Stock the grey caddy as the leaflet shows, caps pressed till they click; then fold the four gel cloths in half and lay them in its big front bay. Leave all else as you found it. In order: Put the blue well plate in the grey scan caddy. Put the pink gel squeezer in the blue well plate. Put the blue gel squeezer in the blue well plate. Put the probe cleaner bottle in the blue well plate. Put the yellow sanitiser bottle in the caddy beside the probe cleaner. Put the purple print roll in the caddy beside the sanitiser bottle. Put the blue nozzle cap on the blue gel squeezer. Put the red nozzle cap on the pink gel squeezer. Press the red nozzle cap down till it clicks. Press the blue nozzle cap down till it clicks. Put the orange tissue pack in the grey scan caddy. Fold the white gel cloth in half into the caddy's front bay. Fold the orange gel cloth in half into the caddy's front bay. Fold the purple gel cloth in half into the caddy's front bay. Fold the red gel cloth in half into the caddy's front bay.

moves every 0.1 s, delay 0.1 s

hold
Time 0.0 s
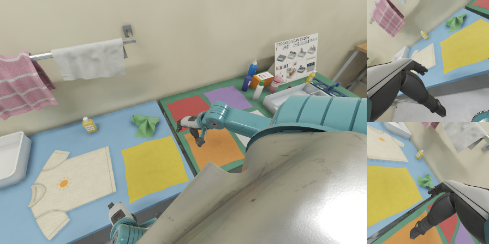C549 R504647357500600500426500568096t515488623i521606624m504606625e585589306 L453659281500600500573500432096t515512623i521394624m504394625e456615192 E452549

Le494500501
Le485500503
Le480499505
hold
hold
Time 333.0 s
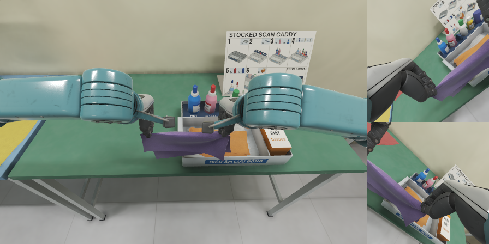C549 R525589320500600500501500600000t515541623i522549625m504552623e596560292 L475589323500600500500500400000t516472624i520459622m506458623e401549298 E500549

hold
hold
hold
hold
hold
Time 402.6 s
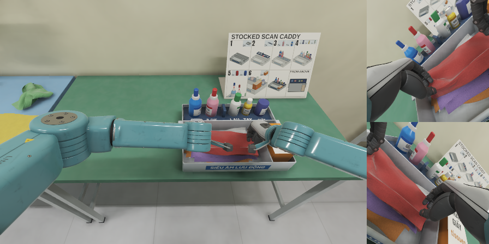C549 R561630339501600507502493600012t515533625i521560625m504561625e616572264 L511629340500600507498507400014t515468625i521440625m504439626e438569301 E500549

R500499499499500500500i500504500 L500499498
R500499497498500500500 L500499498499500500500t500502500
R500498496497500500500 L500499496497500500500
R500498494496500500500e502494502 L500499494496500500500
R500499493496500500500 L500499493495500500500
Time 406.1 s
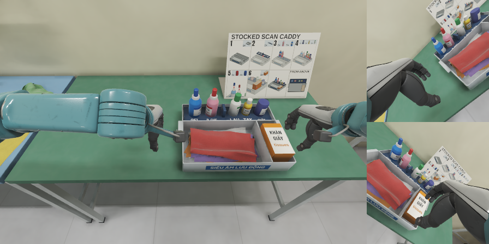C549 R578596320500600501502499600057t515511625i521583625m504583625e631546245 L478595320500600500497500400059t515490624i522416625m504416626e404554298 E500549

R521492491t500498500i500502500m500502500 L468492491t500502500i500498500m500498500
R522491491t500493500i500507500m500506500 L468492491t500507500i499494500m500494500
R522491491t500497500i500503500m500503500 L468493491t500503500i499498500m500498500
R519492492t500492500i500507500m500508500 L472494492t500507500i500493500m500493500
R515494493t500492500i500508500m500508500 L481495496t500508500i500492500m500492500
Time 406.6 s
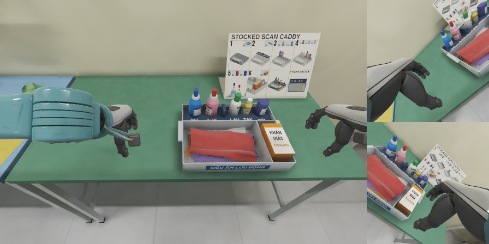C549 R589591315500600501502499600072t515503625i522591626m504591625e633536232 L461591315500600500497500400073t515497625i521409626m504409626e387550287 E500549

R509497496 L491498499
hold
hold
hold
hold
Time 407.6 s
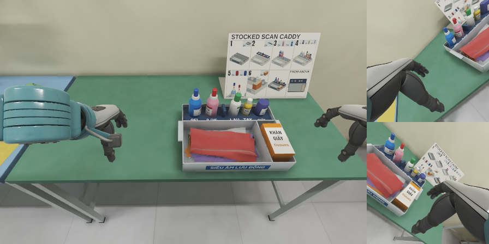C549 R593590313500600501502499600088t515495625i522599625m504598625e633532228 L455590314500600500498500400089t515505624i521401626m504401626e382549282 E500549

done
